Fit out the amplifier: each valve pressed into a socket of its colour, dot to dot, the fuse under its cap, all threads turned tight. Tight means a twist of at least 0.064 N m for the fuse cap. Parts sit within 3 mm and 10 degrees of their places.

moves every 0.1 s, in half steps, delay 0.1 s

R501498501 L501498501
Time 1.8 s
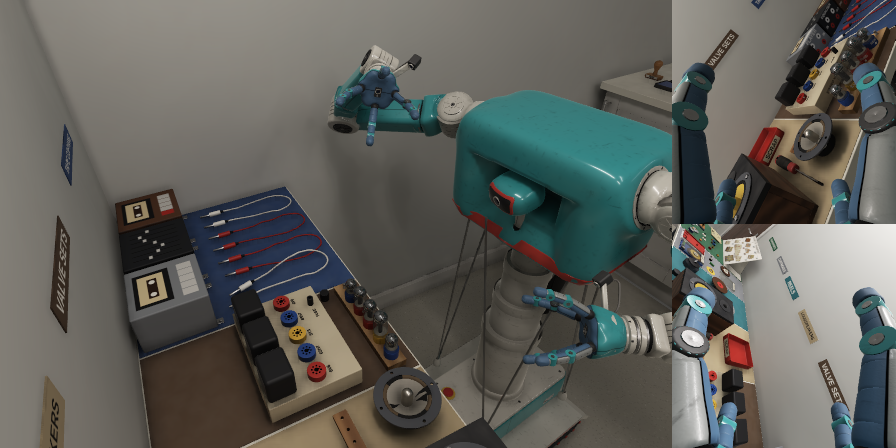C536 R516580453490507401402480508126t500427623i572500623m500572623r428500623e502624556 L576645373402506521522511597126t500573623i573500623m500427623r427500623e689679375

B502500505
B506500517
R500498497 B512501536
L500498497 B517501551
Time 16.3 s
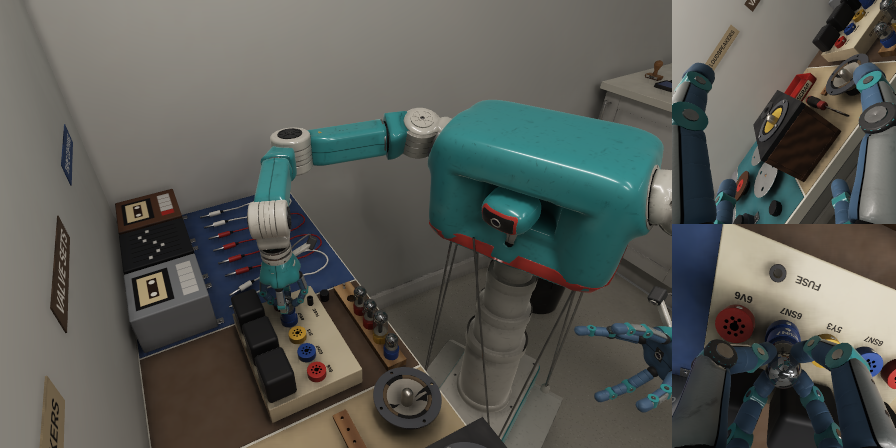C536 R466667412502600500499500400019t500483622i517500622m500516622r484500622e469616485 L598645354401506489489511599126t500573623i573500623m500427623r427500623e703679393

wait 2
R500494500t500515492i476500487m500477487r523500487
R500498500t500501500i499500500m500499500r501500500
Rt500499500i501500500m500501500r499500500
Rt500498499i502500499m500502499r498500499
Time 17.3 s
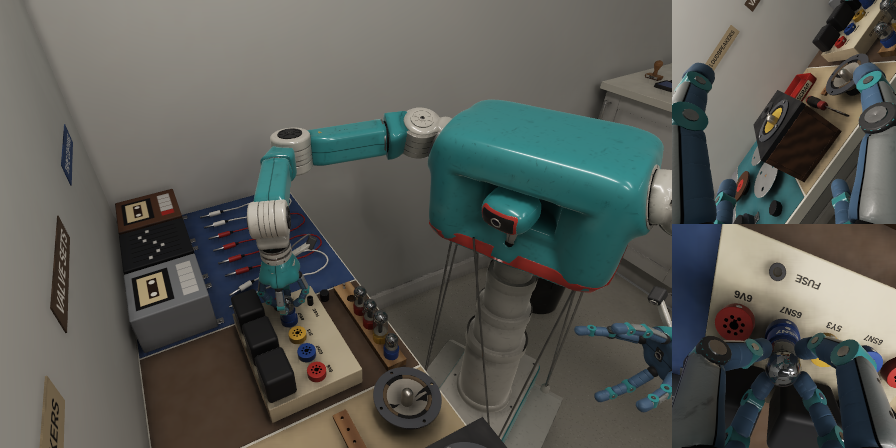C536 R465667412502600500499500400028t500478622i521500623m500520622r479500622e469616485 L598645354401506489489511599126t500573623i573500623m500427623r427500623e703679393

R503462500i512500501m500513501r488500501
R520450495494488506500t500492501
R547448488487470515500t500496500
R574464482480454522500t500498500
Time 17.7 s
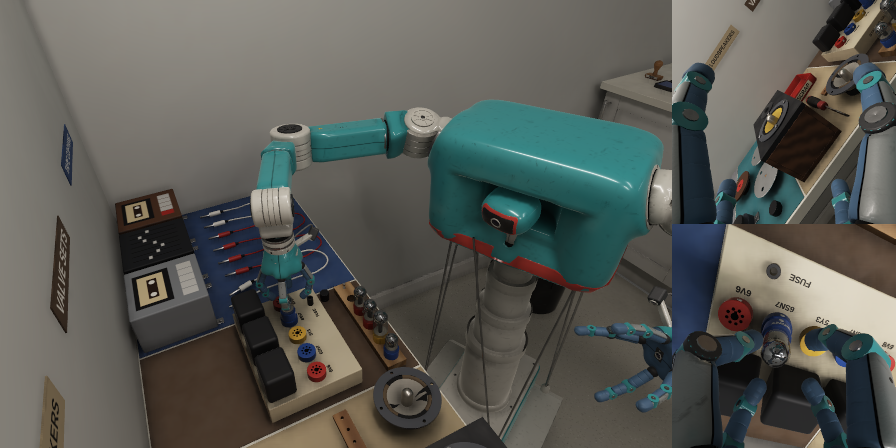C536 R469659411499600497506497400049t500469623i531500623m500532623r469500623e469614485 L598645354401506489489511599126t500573623i573500623m500427623r427500623e703679393

R591486474475444526500
R598502472477440525500r499500500e502500493
R600508471483440519500
R598510470493442513500
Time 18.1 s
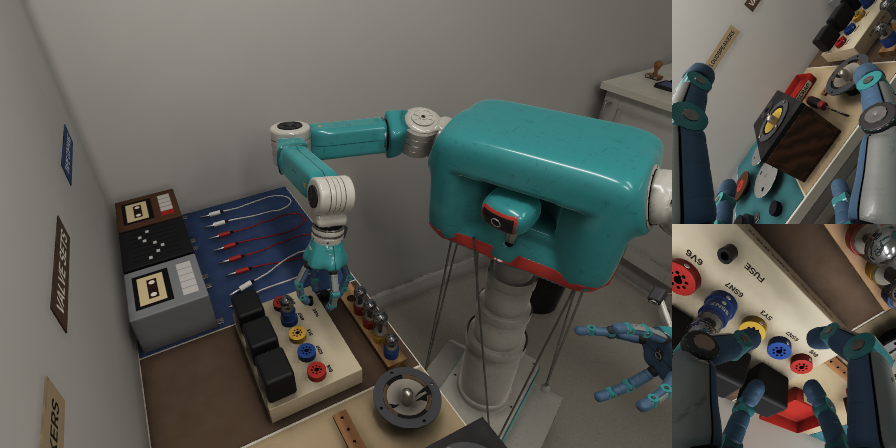C536 R488657405486596477548486413052t500467623i533500623m500533623r467500623e469612485 L598645354401506489489511599126t500573623i573500623m500427623r427500623e703679393

R597514468501444507500
R593516469510450504500
R590518472513454502500
R573514478511462500500
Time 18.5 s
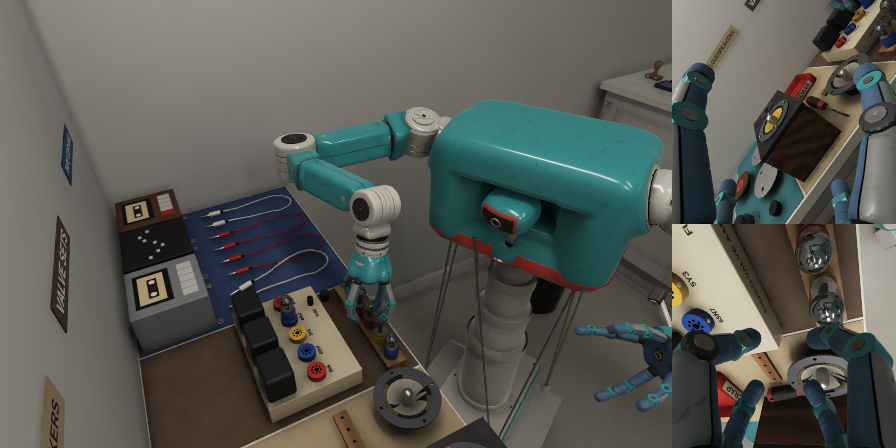C536 R512661397492597476582493443052t500467623i533500623m500533623r467500623e475615469 L598645354401506489489511599126t500573623i573500623m500427623r427500623e703679393

R551510484508472500500
R528504492506484500500
hold
hold
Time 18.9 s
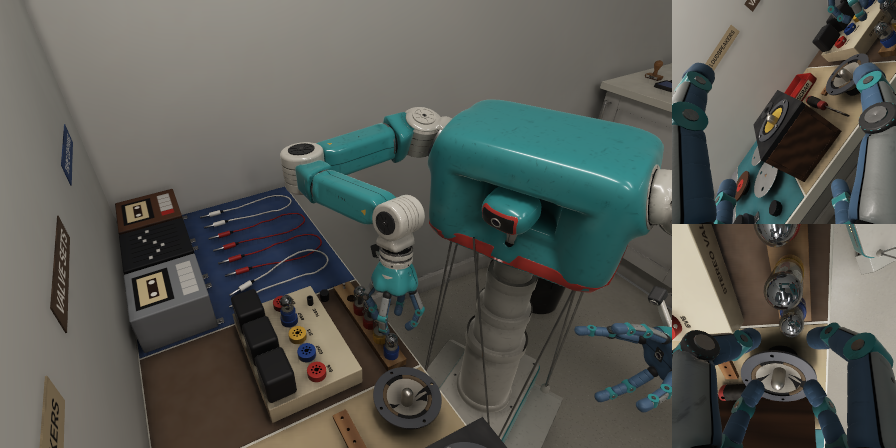C536 R519663394495598479589495455052t500467623i533500623m500533623r467500623e478616463 L598645354401506489489511599126t500573623i573500623m500427623r427500623e703679393

hold
hold
R501510501513500496500t500504501i494500500m500495500r505500500
R503522500524500493500
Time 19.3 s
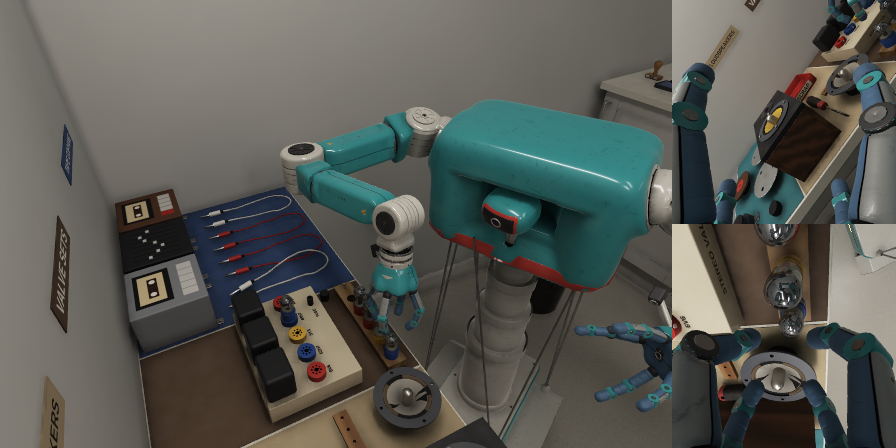C536 R519664395496598483589496454051t500468623i532500623m500532623r467500623e478616462 L598645354401506489489511599126t500573623i573500623m500427623r427500623e703679393

R501534499527500494500t500504500i494500500m500495500r505500500
R500542500524500493500t500506500i494500500m500495500r505500500
R500544500514500497500t500506500i494500500m500495500r505500500
R500540500t500505500i494500500m500495500r505500500
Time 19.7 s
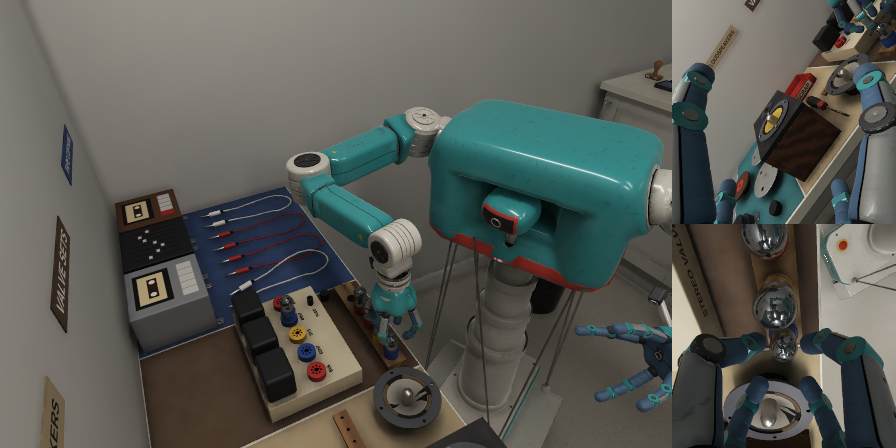C536 R519672395500600499589500454040t500474623i525500624m500527623r473500623e481619457 L598645354401506489489511599126t500573623i573500623m500427623r427500623e703679393

R501530501500500500500t500506500i494500500m500495500r505500500
R501518501t500506500i494500500m500495500r505500500
R501508501t500505500i494500500m500494500r505500500
Rt500506500i494500500m500494500r505500500
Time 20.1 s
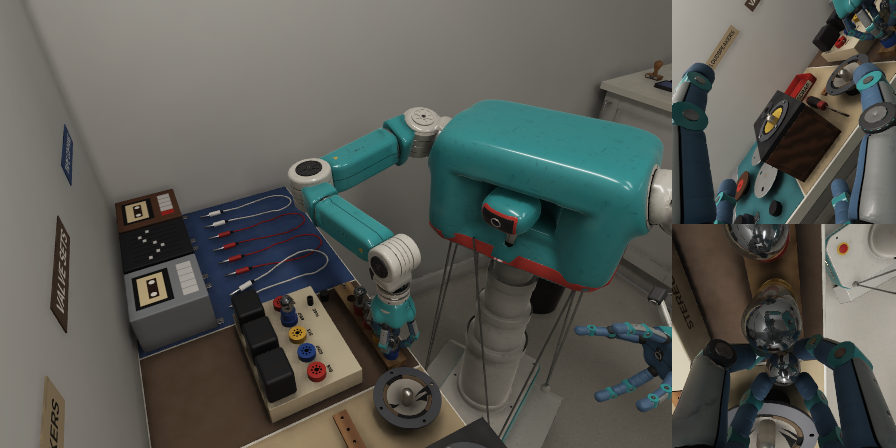C536 R519678395500600500589500454027t500481623i519500624m500521623r478500623e482623457 L598645354401506489489511599126t500573623i573500623m500427623r427500623e703679393

R500498500t500502500i498500500m500494500r505500500
Rt500507497i490500495m500491496r509500496
R500496500t500518489i473500483m500474484r526500485
R501478501t500528480i462500468m500463469r537500470
R496454501500504500500t500529478i460500464m500460465r540500466
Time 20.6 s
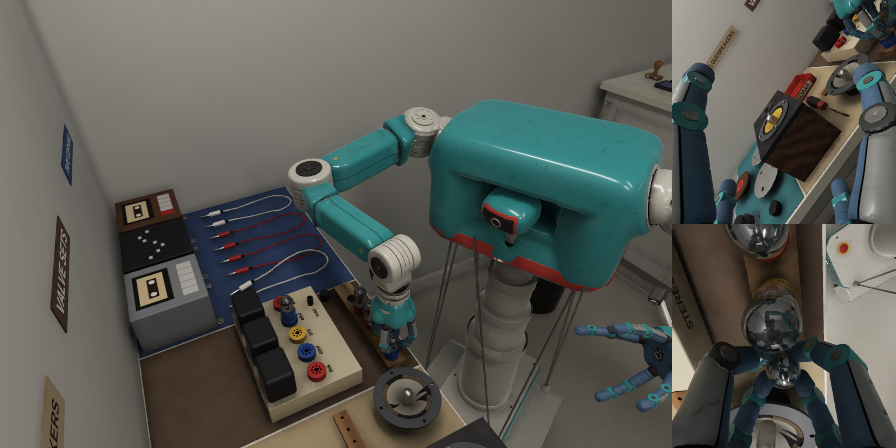C536 R519678395500600500589500454021t500483623i516500623m500518623r481500623e482623457 L598645354401506489489511599126t500573623i573500623m500427623r427500623e703679393

R476442498500518500500t500528479i461500466m500461466e491464508
R453440495500534500500
R431448491500550500500t500527480i462500467
R413460490500562500500
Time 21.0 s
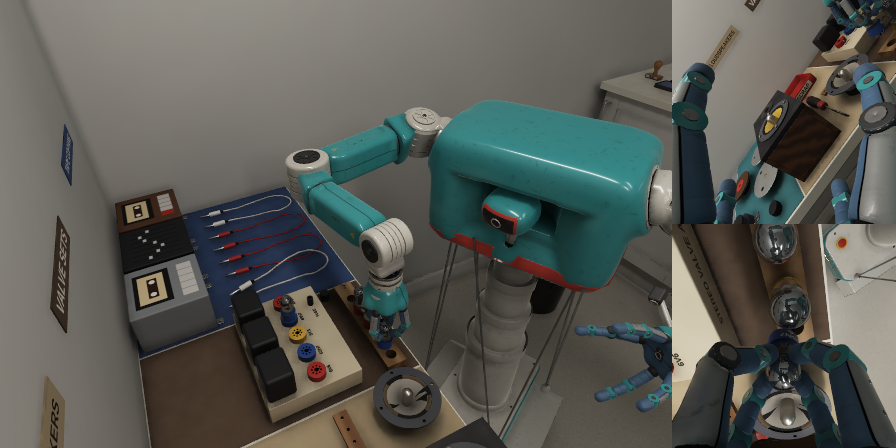C536 R514667394500600500582500442019t500485622i515500622m500518623r481500623e480617458 L598645354401506489489511599126t500573623i573500623m500427623r427500623e703679393

R403472491500568500500
R401480489501568501500
R403486488501564501500
R410492490500556500500
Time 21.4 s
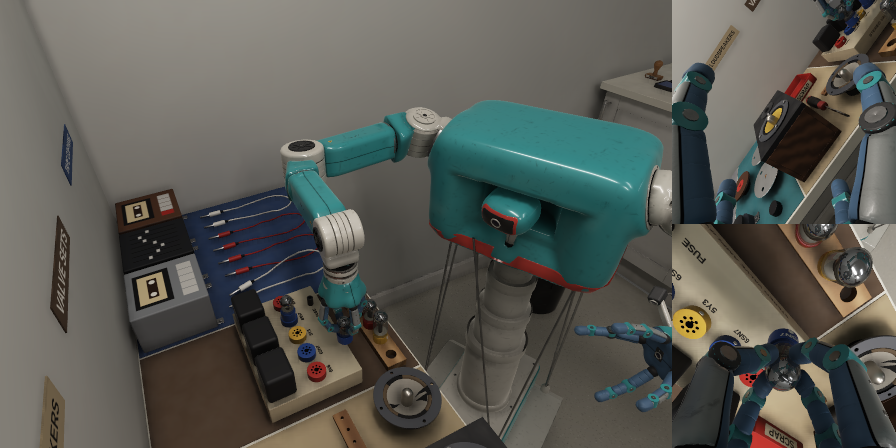C536 R493661392500600500544500410019t500485622i515500622m500518623r481500623e478613462 L598645354401506489489511599126t500573623i573500623m500427623r427500623e703679393

R431496491500544500500
R453496495499530501500
R477496497500514503500
hold
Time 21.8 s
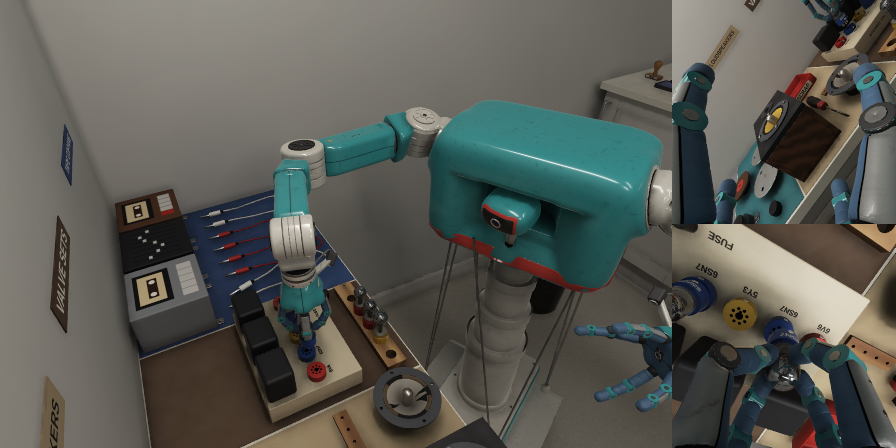C536 R477660390501600500511500401019t500485622i515500622m500518623r481500623e478613462 L598645354401506489489511599126t500573623i573500623m500427623r427500623e703679393

hold
hold
R503504503497492500500
R504510504494488500500
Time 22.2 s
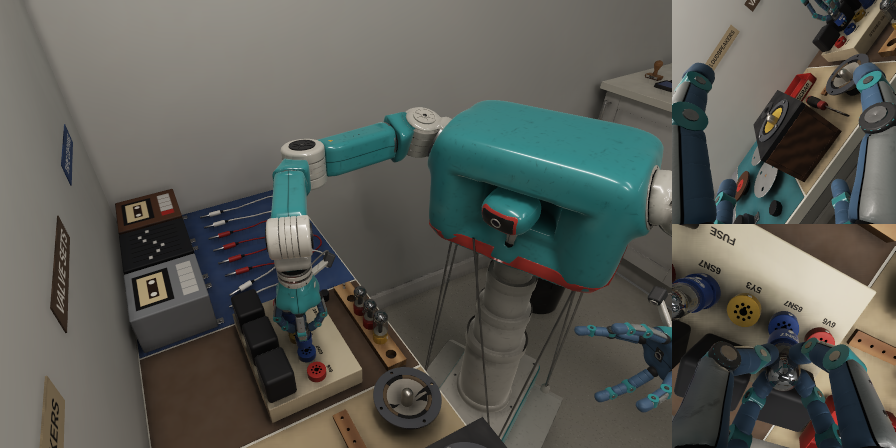C536 R476660390500600500509500400019t500485622i515500622m500518623r481500623e478613462 L598645354401506489489511599126t500573623i573500623m500427623r427500623e703679393

R503512506494492500500
R501510501497496500500
R500508500
R501508501e500498497
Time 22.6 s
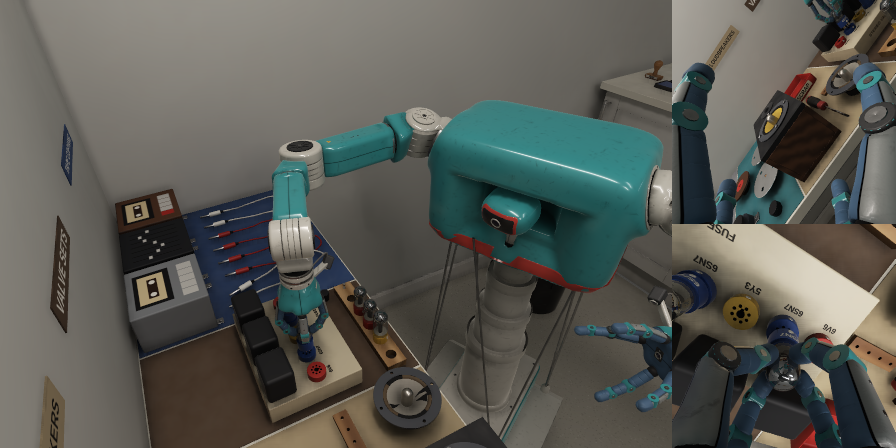C536 R477663390500600497516497401019t500485622i515500622m500518623r481500623e477615464 L598645354401506489489511599126t500573623i573500623m500427623r427500623e703679393

R501510501
R501510501
Rt500527481i462501468m499461465r539501466
hold
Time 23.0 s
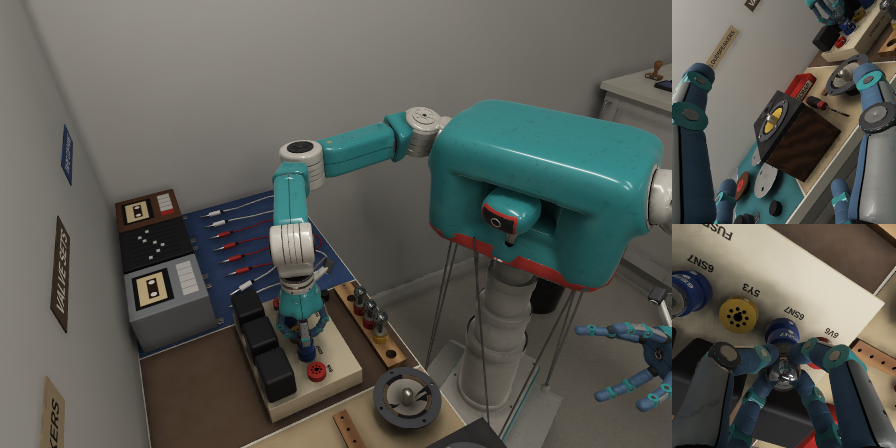C536 R477665390500600497515497401019t500485622i515500622m500518623r481500623e477615464 L598645354401506489489511599126t500573623i573500623m500427623r427500623e703679393

hold
hold
R500504500
R500512500
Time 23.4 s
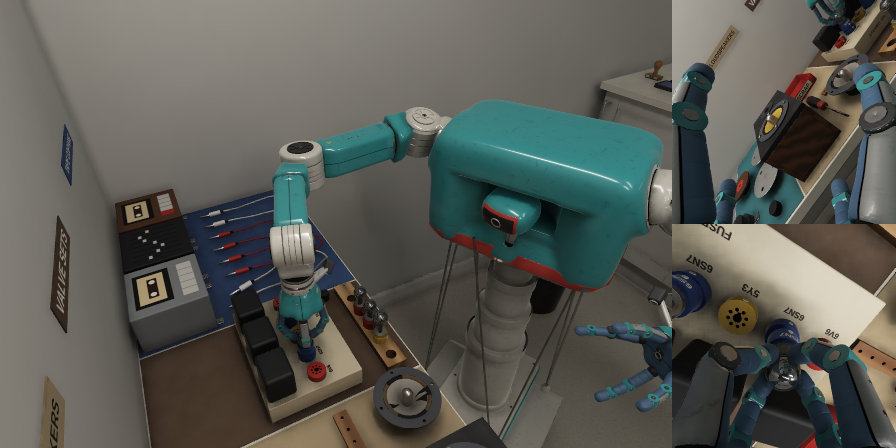C536 R477666390500600497516497401019t500485622i515500622m500518623r482500623e477616464 L598645354401506489489511599126t500573623i573500623m500427623r427500623e703679393

R500516500
R500522500
R500526500i462501468m499461466r539501467
R500530500t500527479i462500466m500461467r539500468
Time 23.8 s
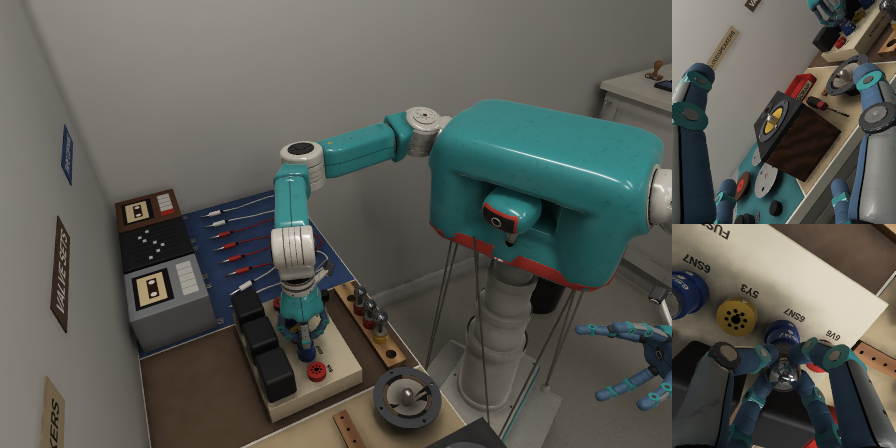C536 R477667390499600497516497401019t500485622i515500622m500518623r482500622e477616464 L598644355401506489489511599126t500573623i573500623m500427623r427500623e703679393

R500530500
hold
hold
R499516499
R499504499
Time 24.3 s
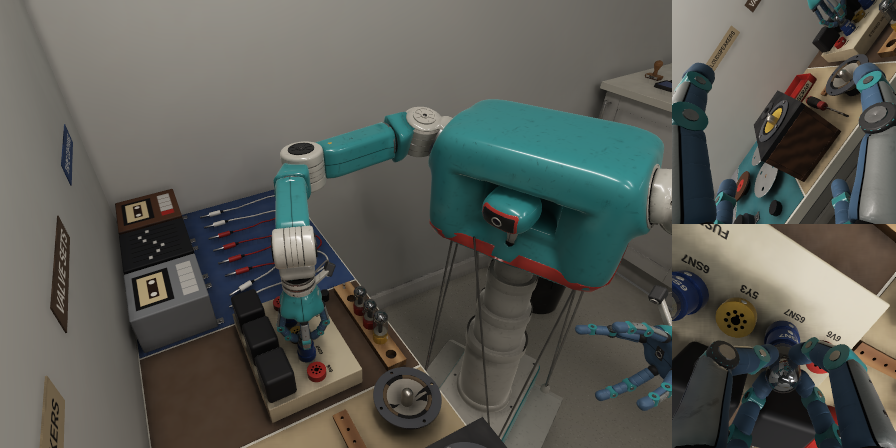C536 R477667390499600496516496401019t500485621i514500622m500517622r482500622e477617464 L598644355401506489489511599126t500573623i573500623m500427623r427500623e703679393

R499496499
R500490500
R500488500
hold
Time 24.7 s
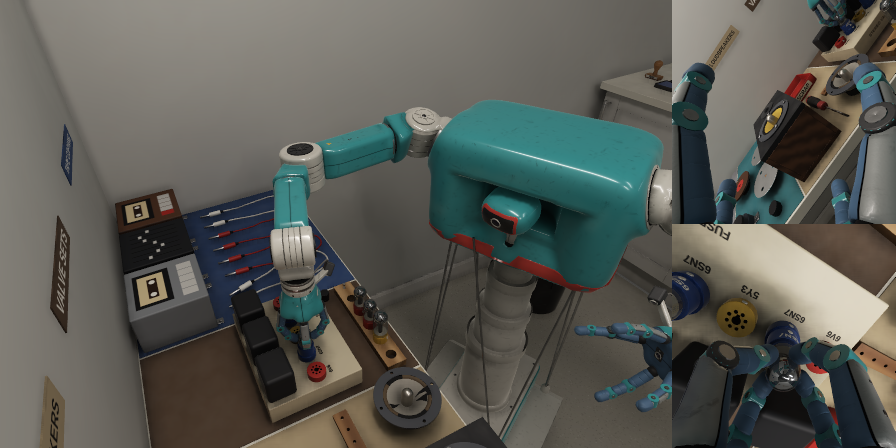C536 R477667390500600498516498401019t500485621i515500622m500518623r482500622e477616464 L598645354401506489489511599126t500573623i573500623m500427623r427500623e703679393

hold
R500494500500500500500t500515492i477500486m500477487r523500487
R500498500t500499500i499500500m500499500r501500500
Rt500499500i501500500m500501500r499500500
Rt500498500i502500500m500502500r498500500
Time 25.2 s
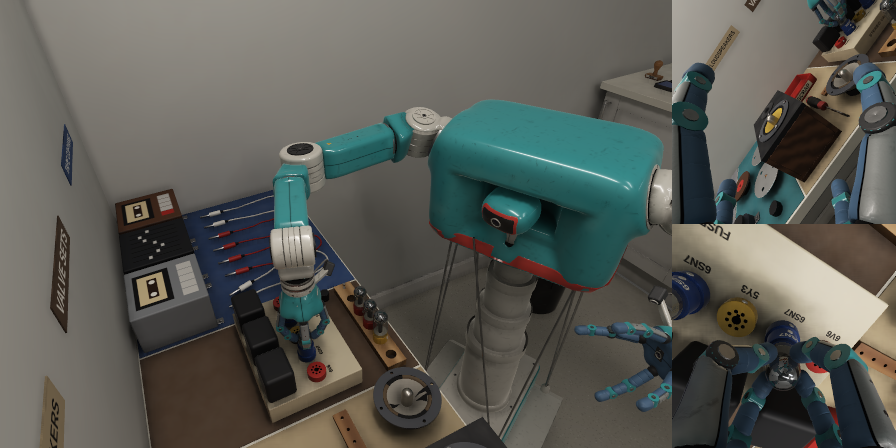C536 R477667390500600497516497401022t500483622i516500623m500519623r480500623e477616464 L598644354401506489489511599126t500573623i573500623m500427623r427500623e703679393

R500500500t500498499i502500499m500503499r497500499
Rt500496500i506500500m500505500r496500500
Rt500494500i508500500r496500500
Rt500495501i506500500r498500500
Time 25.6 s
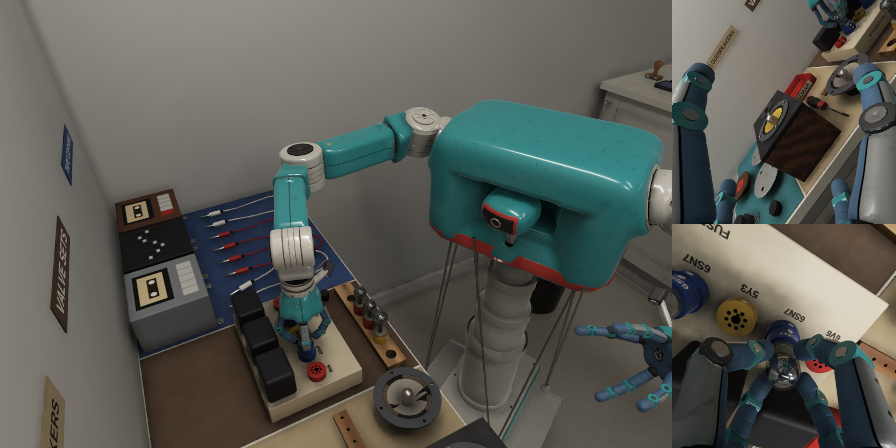C536 R477667390500600498516498401032t500478622i522500623m500523623r476500623e477616464 L598645354401506489489511599126t500573623i573500623m500427623r427500623e703679393

R501486501t500491501i509500500m500508500r493500500
R501468501t500490501i511500500m500511500r490500500
R511452509494506503500
R528444523484514507500t500495500
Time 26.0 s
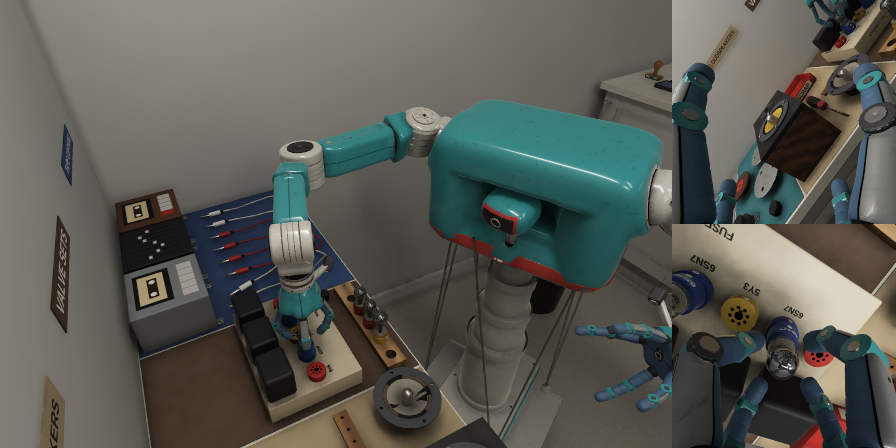C536 R477663390500600497515497401049t500469623i531500623m500531623r469500623e477615464 L598645354401506489489511599126t500573623i573500623m500427623r427500623e703679393

R547456541476522509500e472478563
R564482552470530512500e471486577
R572504558472532508500
R578512561480532502500
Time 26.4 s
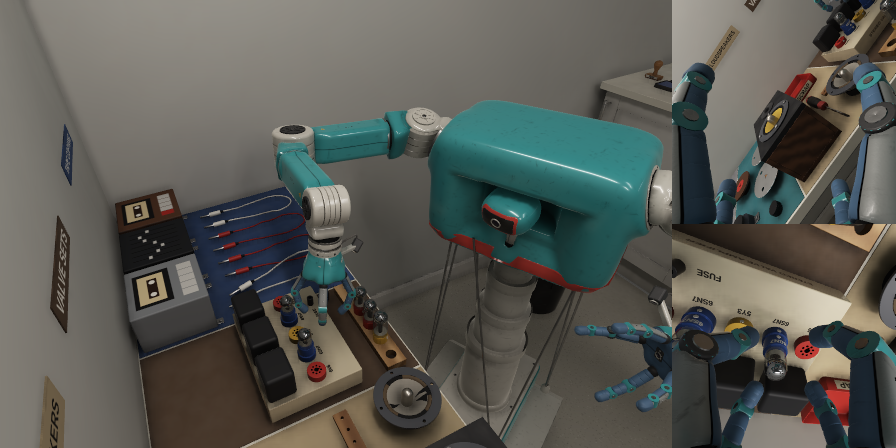C536 R488656399489597479498479402056t500465623i535500623m500535623r466500623e472611477 L598644354401506489489511599126t500573623i573500623m500427623r427500623e703679392

R579518560492532494500
R574520554503530489500
R563520548509524486500
R546516536507518487500
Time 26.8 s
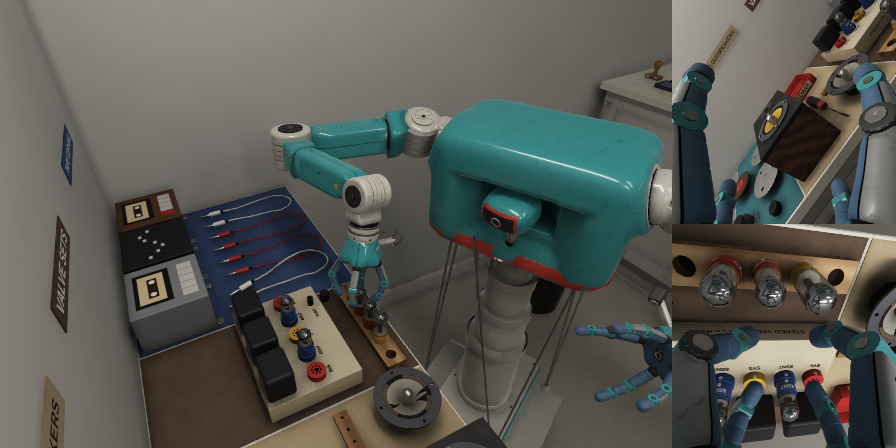C536 R504661411488597477474475407056t500465623i535500623m500535623r466500623e470613483 L598645354401506489489511599126t500573623i573500623m500427623r427500623e703678393

R528510523506512492500
R513502510504504496500
hold
R500498500
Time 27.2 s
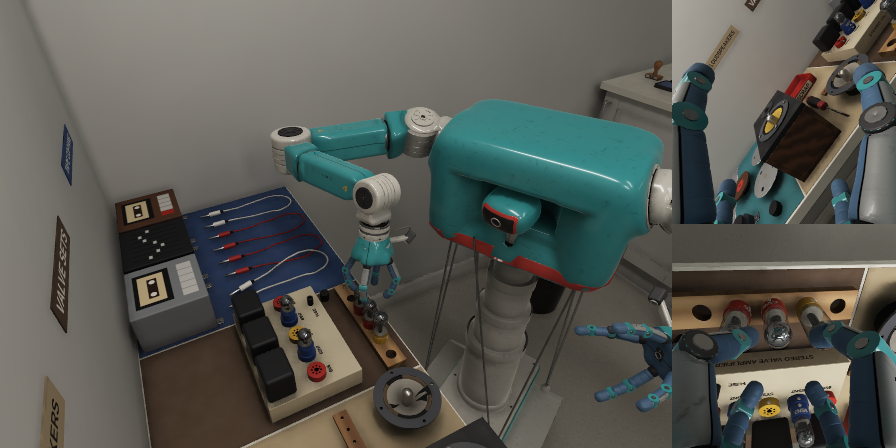C536 R510663415492598481467480408056t500465623i535500623m500535623r466500623e470614483 L598645354401506489489511599126t500573623i573500623m500427623r427500623e703678393

hold
R501502499504500499500t500505500i495500500m500495500r504500500
R500510497514500495500
R500518497523500489500t500505500m500495500r504500500
R500526497523500489500t500505500i495500500m500495500r504500500
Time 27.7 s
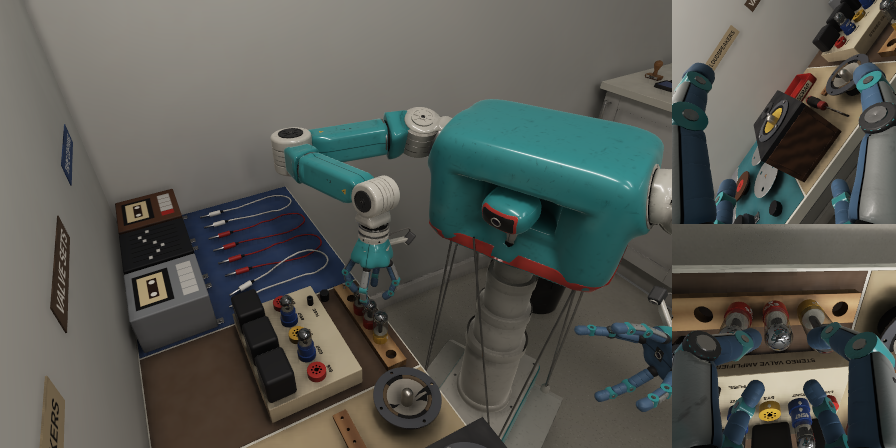C536 R510664415494599486466485407049t500469623i532500623m500532623r468500623e470615481 L598645354401506489489511599126t500573623i573500623m500427623r427500623e703678393

R499534499520500492500t500505500i495500500m500495500r504500500
R500534500t500505500m500495500r504500500
R501530501t500505500i495500500m500495500r504500500
R501520501t500504500i495500500m500495500r504500500
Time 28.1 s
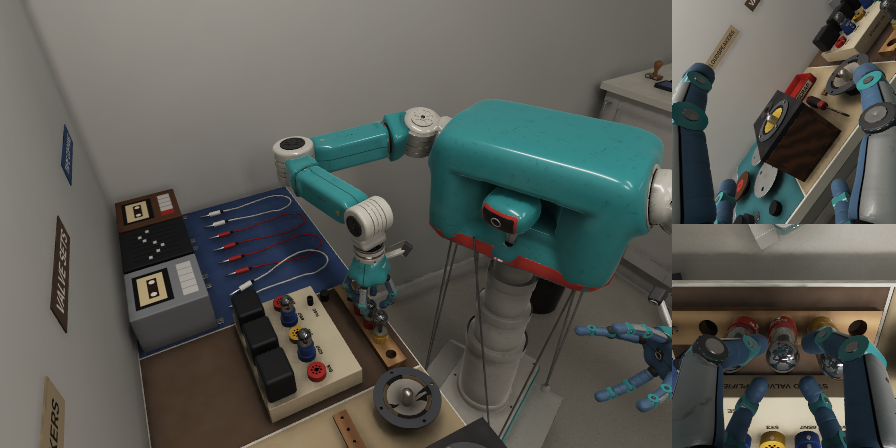C536 R510672415500600500466500406038t500475623i527500623m500527623r472500623e472619476 L598645354401506489489511599126t500573623i573500623m500427623r427500623e703678393

R500512500t500504500m500495500r504500500
R500504500t500505500i495500500m500495500r504500500
Ri495500500m500495500r504500500
Rt500505500i495500500m500494500r504500500
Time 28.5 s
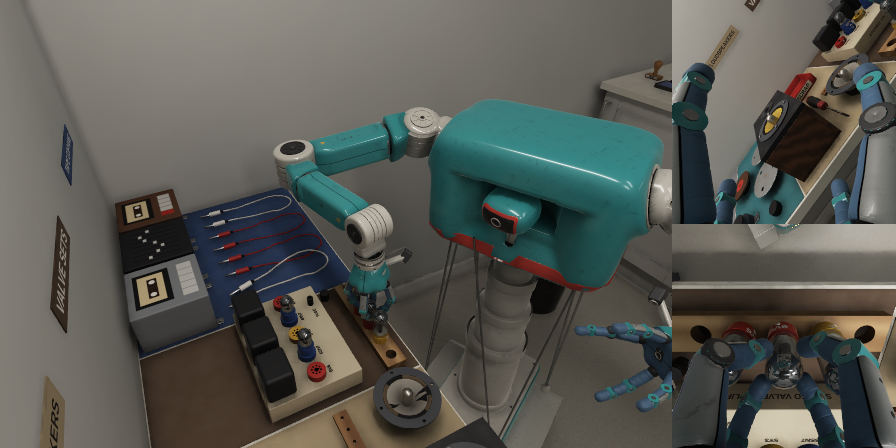C536 R509675415500600500466500406027t500480623i521500623m500521623r477500623e472621477 L598645354401506489489511599126t500573623i573500623m500427623r427500623e703678393

Rt500499500i495500500m500499499r504500500
R500488500i500500499m500500499r504500501
R500468500t500505498i495500498m500493497r503500499
R493452493500502500500t500518491i477500487m500475487r521500488
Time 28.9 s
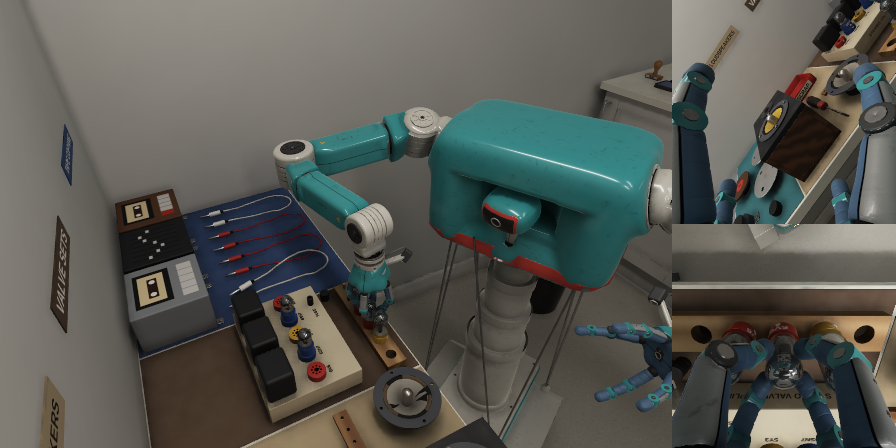C536 R509674415500600500466500406027t500480624i519500624m500521624r480500623e472621477 L598645354401506489489511599126t500573623i573500623m500427623r427500623e703678393

R476444475500506500500t500527483i464500475m500463474r534500475
R457446455500510500500t500523486i468500479m500467478r530500480e506468480
R442458439500514500500r528500482e511476471
R434468428500518500500i470500480e516484459
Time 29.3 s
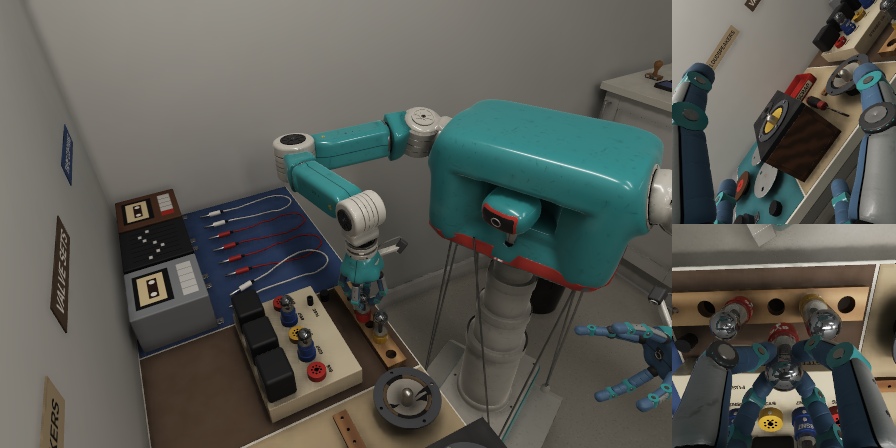C536 R504664409500600500462500408022t500483623i517500623m500518623r482500622e472615474 L598645354401506489489511599126t500573623i573500623m500427623r427500623e703679393

R435474421500518500500t500524486i468500478m500466477r530500480e524484450
R438480418500520500500t500526483i465500473m500463472r533500476e531490437
R444484415500522503500t500529480i462500469m500460468r536500472e540494432
R455492424500520503500t500530479i461500467m500459466r537500470e542496437
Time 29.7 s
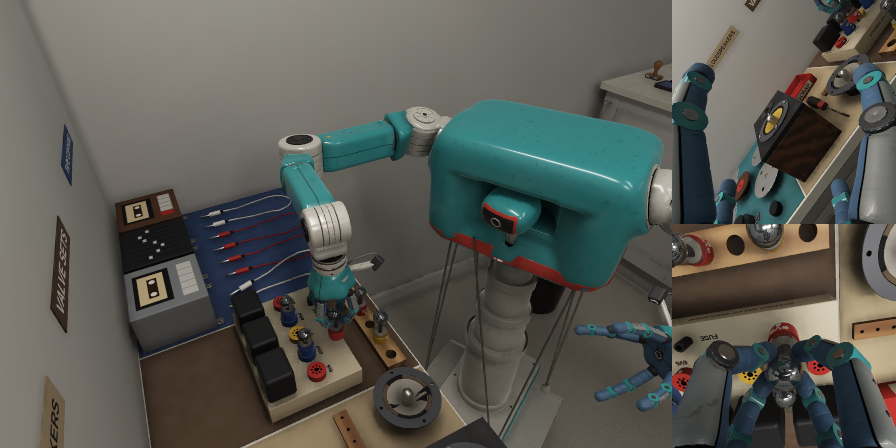C536 R490658392501600500449501414022t500483623i517500623m500518623r482500622e478611463 L598645354401506489489511599126t500573623i573500623m500427623r427500623e703679393

R467492440499516501500
R480498464499512501500
R490498484t500529480i462500469m500460468r536500472
Rt500523486i468500478m500466477r529500481
